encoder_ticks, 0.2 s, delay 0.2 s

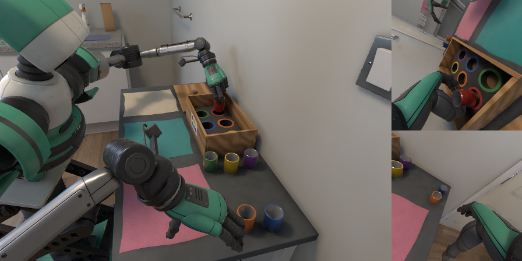R joints 49 85 -16 128 -107 77 -139, 492 -311 918, 0 0 -100, 100 0 0, 96, tips 15 -12 123, 21 106 124, 4 106 125, -13 107 122, -28 104 102. L joints 91 66 -62 88 110 -70 -75, 607 299 888, 37 3 -93, -8 100 0, 39, tips 15 -18 124, 24 -72 125, 6 -73 125, -10 -42 56, -22 -41 51. Torso joints 130. Base. Camera 461 -553 1312, 5 82 -56, 100 -5 2
2609,3018,1865,3508,836,2928,462,96,15,-12,123,21,106,124,4,106,125,-13,107,122,-28,104,102,3078,2804,1339,3055,3300,1249,1197,39,15,-18,124,24,-72,125,6,-73,125,-10,-42,56,-22,-41,51,130,0,0,2048

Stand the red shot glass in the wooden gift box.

2609,3018,1865,3508,836,2928,462,96,15,-12,123,21,106,124,4,106,125,-13,107,122,-28,104,102,3066,2804,1337,3056,3298,1261,1191,24,16,-36,121,23,-64,124,6,-64,123,-11,-42,56,-21,-41,51,130,0,0,2048
